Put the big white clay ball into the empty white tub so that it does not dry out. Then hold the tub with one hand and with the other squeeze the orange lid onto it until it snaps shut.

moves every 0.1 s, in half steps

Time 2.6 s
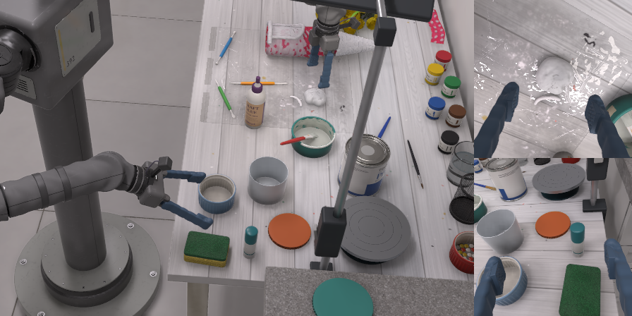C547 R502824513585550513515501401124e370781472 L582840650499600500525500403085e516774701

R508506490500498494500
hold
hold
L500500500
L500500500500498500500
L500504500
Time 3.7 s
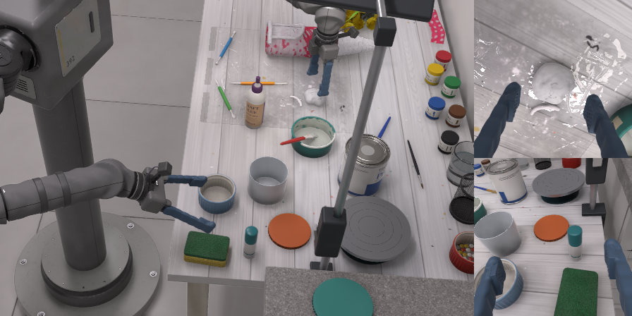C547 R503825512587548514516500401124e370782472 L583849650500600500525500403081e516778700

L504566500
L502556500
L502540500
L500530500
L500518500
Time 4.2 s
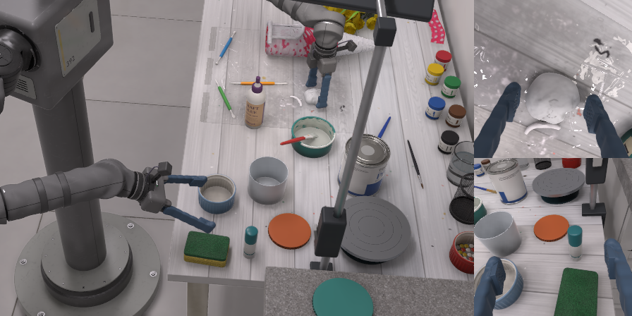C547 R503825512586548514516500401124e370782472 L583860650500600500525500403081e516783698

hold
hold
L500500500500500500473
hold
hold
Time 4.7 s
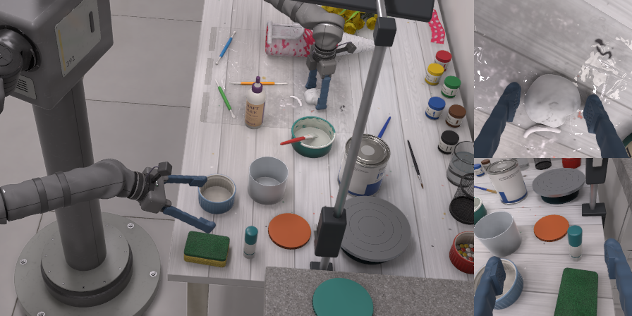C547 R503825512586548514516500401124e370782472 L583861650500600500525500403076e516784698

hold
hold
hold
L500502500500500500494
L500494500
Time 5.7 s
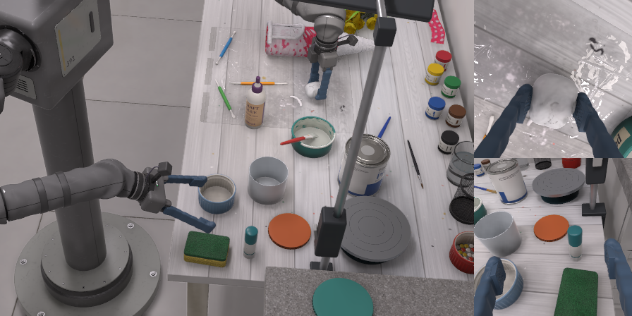C547 R503825512586548514516500401124e370782472 L583852650500600500525500403051e516779699

L500418500e502466506
L500438500
L500464500
hold
hold
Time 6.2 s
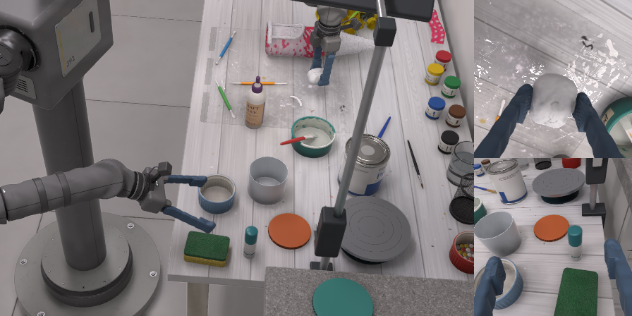C547 R503825512587548514516500401124e370782472 L583840650500600500525500403051e516774700

hold
L498492492
L491482482
L482466461
L474454441
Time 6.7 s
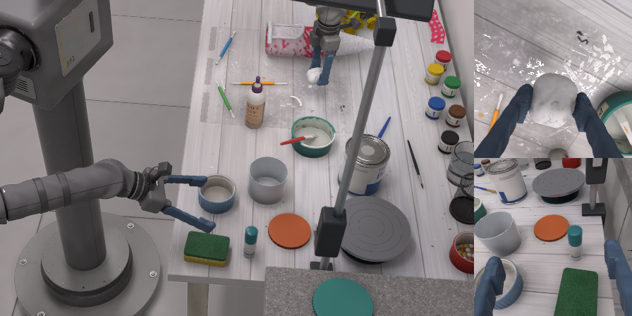C547 R503825512586548514516500401124e370782472 L581837646500600500525500403051e517773699

L462450414
L454454394
L447466380
L443480374
L443492372
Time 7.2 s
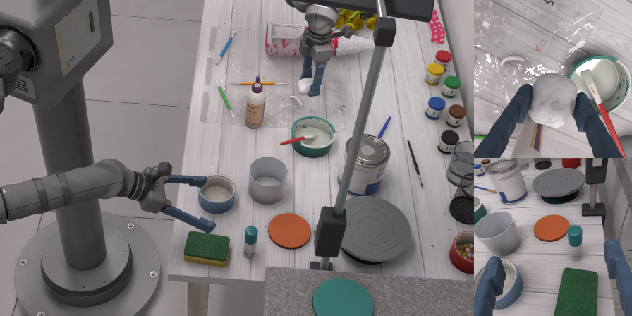C547 R503825512586548514516500401124e370782472 L571829623500600500525500403051e519769689

L443498372e511510421
L443500372
L443500372
L443498372
L443500370
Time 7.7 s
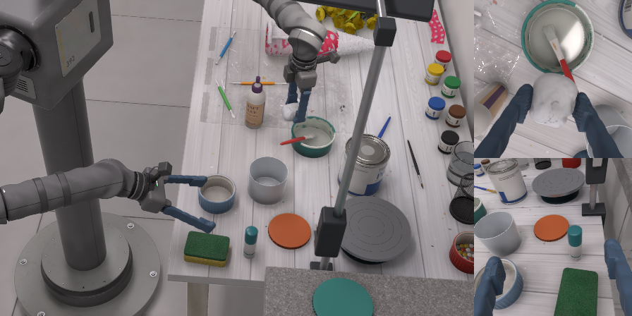C547 R503825512586548514516500401124e370782472 L559829596500600501525501403051e521770671

L443500370
L443500370e485506393
L445498372
L445502376
L451516388
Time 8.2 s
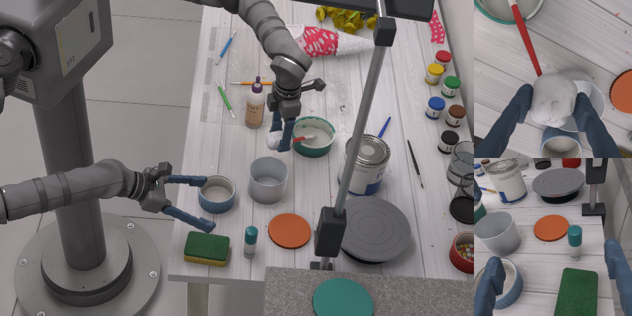C547 R503825512586548514516500401124e370782472 L547829568500600501525501403051e517770648

L458528408
L471536437
L484532463
L493522484
hold
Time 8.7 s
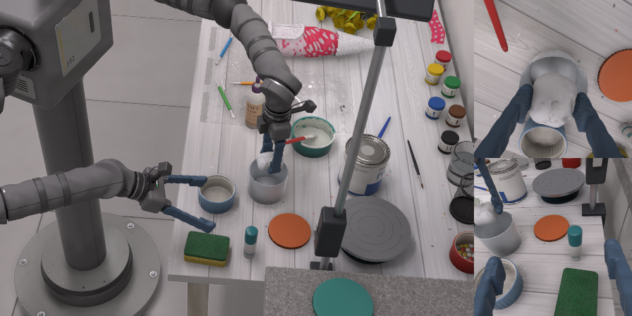C547 R503825512586548514516500401124e370782472 L542835557500600500525501403051e513773635

hold
hold
L500508500
L500518500
L500536500
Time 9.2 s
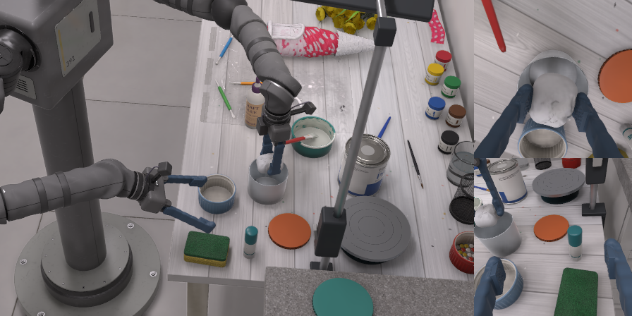C547 R503825512587548514516500401124e370782472 L542837557500600500525500403051e513774636

L498550500
L498562500e496544500
L500566500
L500570500
L500566500
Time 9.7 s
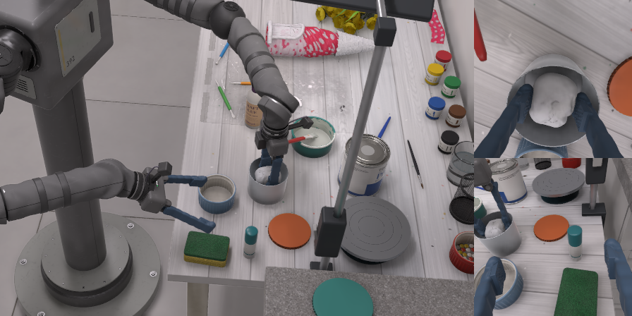C547 R503825512586548514516500401124e370782472 L542850557500600500525500403051e512782635

L500558500
L500548498
L500536498
L500526500
L500514500
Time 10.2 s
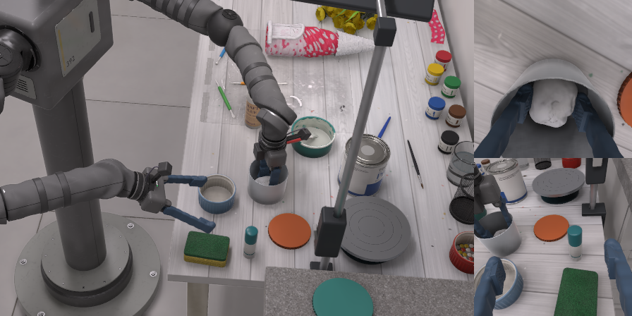C547 R503825512586548514516500401124e370782472 L542859557500600500525500403051e510787634

L500508500500500500506
hold
L500502500
hold
hold
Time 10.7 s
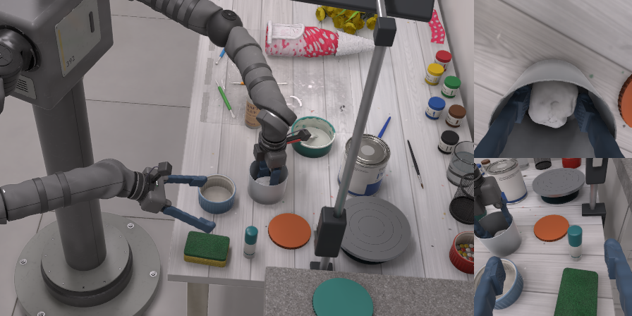C547 R503825512586548514516500401124e370782472 L542860557500600500525500403057e510788634

hold
L500498500
L500490500
L500476500
L500452500
L500432500
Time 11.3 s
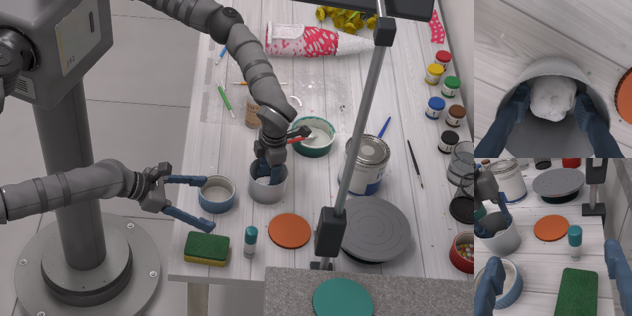C547 R503825512586548514516500401124e370782472 L542855557500600500525500403057e511786634

L500416500
L500410500500502498500e510454508
L502412500500510494500
L502416500497520488500
L504422498497528482500
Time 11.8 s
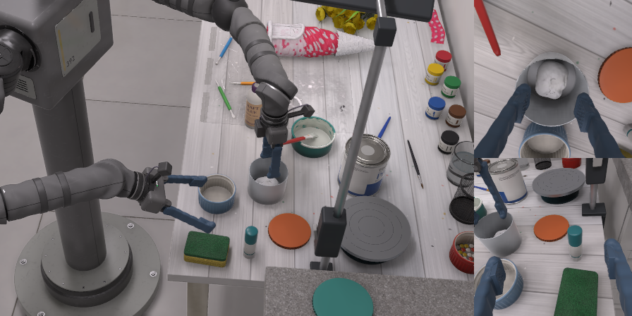C547 R503825512587548514516500401124e370782472 L542837557504600499518498402057e513776637

L504428494497534478500
L507440484497536478500
L511454472497536478517
L516472459495536478500
L518484449495538476534
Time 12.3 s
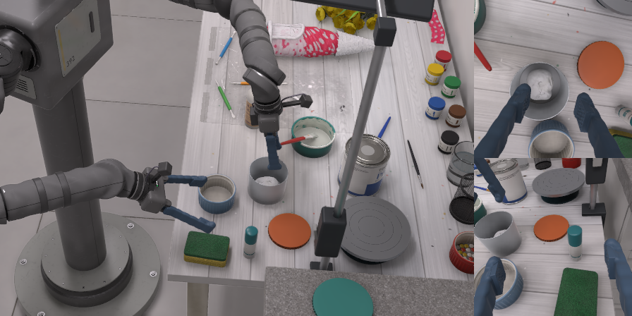C547 R503825512587548514516500401124e370782472 L544826552520598493492495401057e514768639

L522496441495538476500
L523502433495538476540
L525506429495538476540
L525508431495538476530
L523510437495538476500e487506475
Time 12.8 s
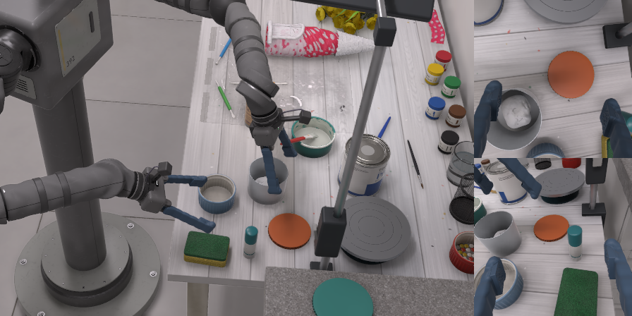C547 R503825512586548514516500401124e370782472 L549827538533593483463496407124e511769632

L520512441495536476500
L516516449495536476500
L516526455495532478500e496510492
L514546457497522486500
L512568459498512492500
